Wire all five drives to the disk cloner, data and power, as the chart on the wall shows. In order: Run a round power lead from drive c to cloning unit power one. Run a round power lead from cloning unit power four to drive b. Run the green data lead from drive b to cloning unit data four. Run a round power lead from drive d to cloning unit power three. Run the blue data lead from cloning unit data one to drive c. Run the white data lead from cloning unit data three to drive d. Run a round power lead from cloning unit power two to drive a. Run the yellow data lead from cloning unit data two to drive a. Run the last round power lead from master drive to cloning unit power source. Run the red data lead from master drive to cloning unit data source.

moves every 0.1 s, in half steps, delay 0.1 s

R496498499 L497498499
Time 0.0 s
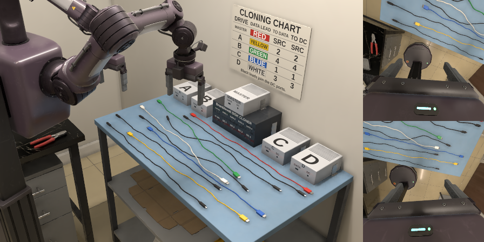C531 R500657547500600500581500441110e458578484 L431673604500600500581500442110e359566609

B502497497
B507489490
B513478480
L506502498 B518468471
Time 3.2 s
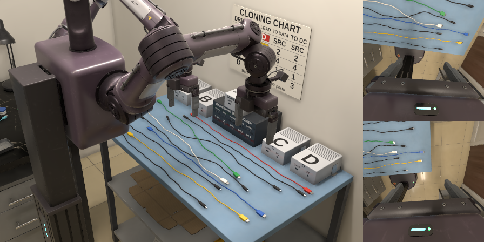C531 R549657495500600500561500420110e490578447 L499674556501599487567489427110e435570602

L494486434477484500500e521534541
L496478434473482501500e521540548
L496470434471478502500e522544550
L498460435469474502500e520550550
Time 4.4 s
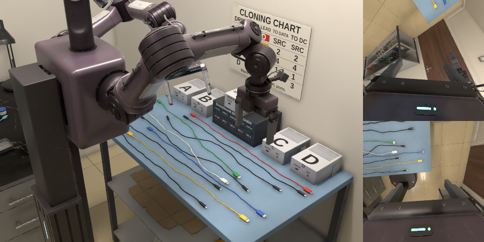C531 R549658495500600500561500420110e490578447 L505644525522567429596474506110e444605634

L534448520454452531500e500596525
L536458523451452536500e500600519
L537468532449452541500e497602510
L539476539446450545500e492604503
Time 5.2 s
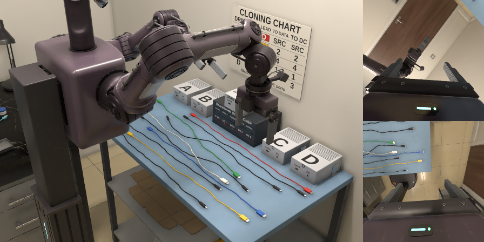C531 R549657495500600500561500420110e490578447 L524631542553529420555560558110e441648639

L549508608433444551500e462592482
L545518622431442550500e458586477
L540532637428438549500e454582472
L531546648428438549500e451576470
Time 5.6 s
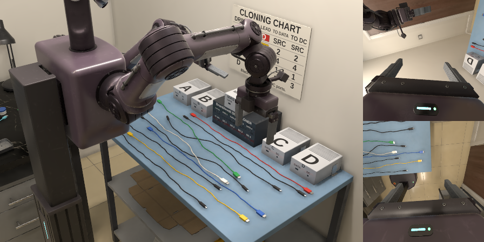C531 R549657495500600500561500420110e490578447 L536634567576517437502596528110e433668635

L517560657427436547500e448570467
L501576661428436542500e444564467
L486590658429436540500e441558466
L469600653430436537500e442550463
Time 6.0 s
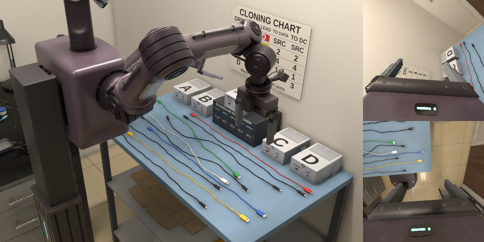C531 R549658495500600500561500420110e490578447 L539649602593521469469589466110e421684629

L454606646435436533500e442542463
L440610636439436532500e443536465
L427612623444438528500e446530466
L418610611450440526500e448526465
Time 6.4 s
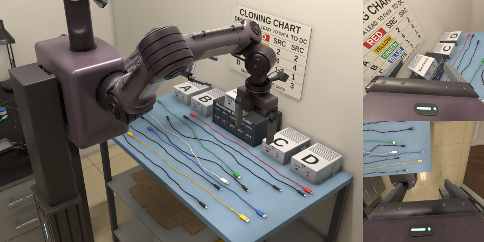C531 R549657495500600500561500420110e490578447 L528673633593538501480552417110e407694621

L410604600455442522500
L405596586459444521500
L403590574464446519500
L406580563470450517500
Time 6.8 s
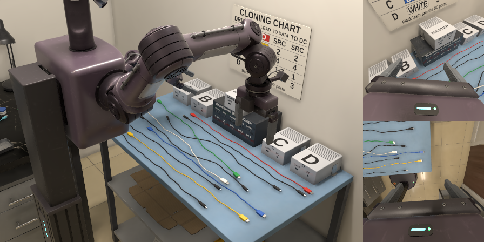C531 R549657495500600500561500420110e490578447 L508697654579557523514519403110e395699613

L410570551474454516500
L415560543479460512500e469504483
L423550535482466510500e470502487
L433540528486470509500e477500489
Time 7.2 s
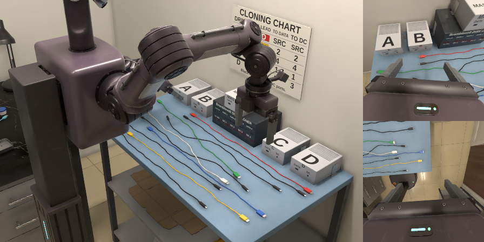C531 R549658495500600500561500420110e490578447 L489712665563570534544504410110e386701607

L443532520490476508500e484500491
L454524514492482507500e487500494
L469516509495486504500
L483508506
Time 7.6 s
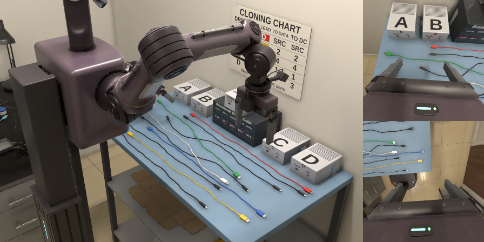C531 R549657495500600500561500420110e490578447 L478719669553576538559500419110e382701605

hold
L498498501500500500500
hold
hold
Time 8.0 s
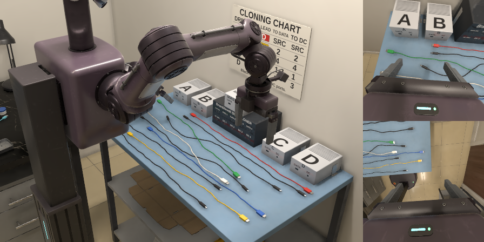C531 R549657495500600500561500420110e490578447 L477720670551576539560500420110e380701604

hold
hold
L497498499
L496498499
L496498499
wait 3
R498500501
R501504504502498499500
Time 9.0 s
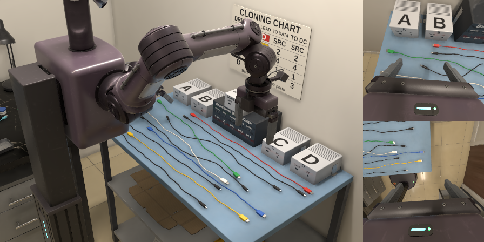C531 R549657495500600500561500420110e490578447 L477719670552576539560500420110e380701604

R505510507504494499500
R508514510505490496500e518518491
R512518515507488495500e523526488
R516524520509488495500e527532486
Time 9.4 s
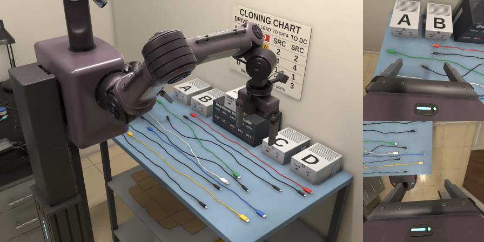C531 R550660497501600503565501424110e492580446 L477719670552576539560500420110e380701604

R519528523508486493500e531536487
R521532529510482492500e533542484
R521536535514482491500e535550484
R522538539515482488500e534558482
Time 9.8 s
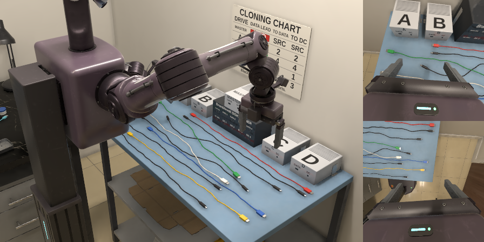C531 R555667503505599511574503432110e498588442 L477719670552576539560500420110e380701604

R524540544516482486500e535566484
R524540549516482486500e535572485
R523540553518484485500e534578488
R522540558520486484500e532588489
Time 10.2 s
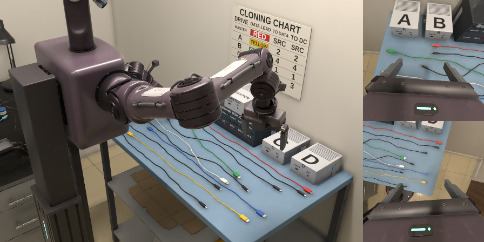C531 R561676513512596524582503444110e505602438 L477719670551576539560500420110e381701604

R521538560521486482500e527592493
R521536560521490482500e522596496
R519534561521492482500e520600502
R519532559519496481500e510604505
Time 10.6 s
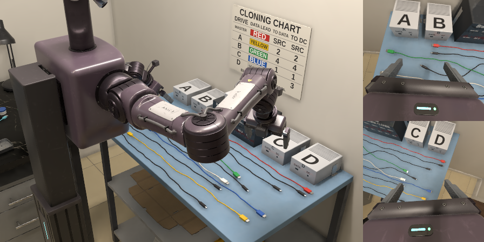C531 R567685526521589540588501452110e511622437 L477719670552576539560500420110e380701604

R516530556519500481500e504604511
R514528552519504483500e497604516
R512528547518506485500e490604520
R511526543516508486500e483602525
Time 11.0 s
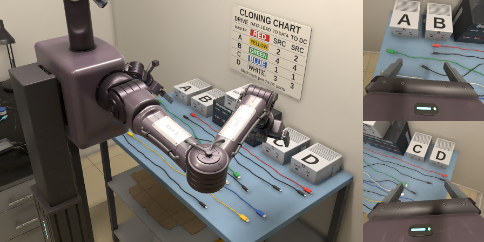C531 R571692539533579552587496451110e512645439 L477719670551576539560500420110e380701604

R509526537513512489500e480600533
R507528532509514490500e475596536
R505528526508516493500e470588540
R503530520507518495500e465582540
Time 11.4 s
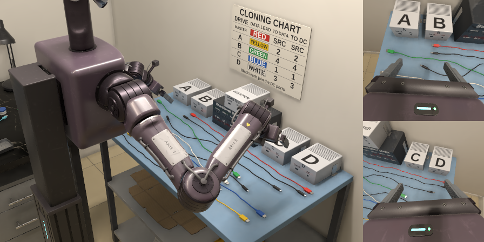C531 R574699546543571555582494443110e508666445 L477719670551576539560500420110e380701604

R499532515506518498500e462576543
R496532512502516499500e460570544
R490532508501516502500e458560544
R489532504499516504500e458554544
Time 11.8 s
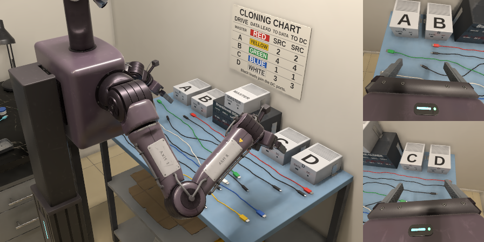C531 R574706550551569551574495433110e499683454 L477719670551576539560500420110e380701604

R486532503499516504500e462546543
R484532502498514507500e463540539
R483528500498512507500e466532537
R483524500498510507500e470526534
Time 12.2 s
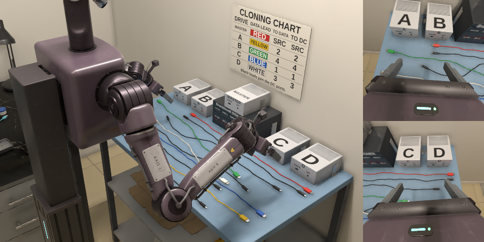C531 R571713550553572545566498425110e490693463 L476719670552576539560500420110e381701604

R483522500496508506500e475522530
R485518499496506506500e480516526
R487514500498506505500e484512521
R491510499e488508515
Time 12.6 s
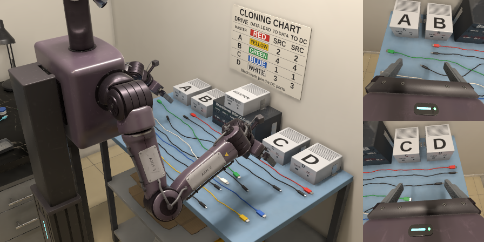C531 R568718550552576540562500421110e484698469 L476719670552576539560500420110e380701604

R493506498501502502500
hold
hold
hold
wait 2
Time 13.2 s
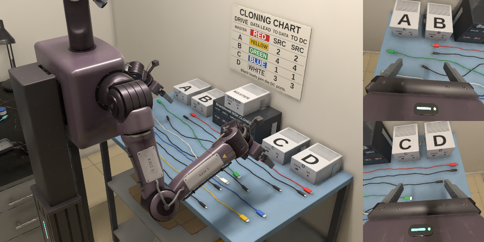C531 R567719550551576539560500420110e482700471 L476719670552576539560500420110e381701604

R497498499
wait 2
R505500496499506503497
R513504493499514504488
R525508493503526508500
R537512489502538512480
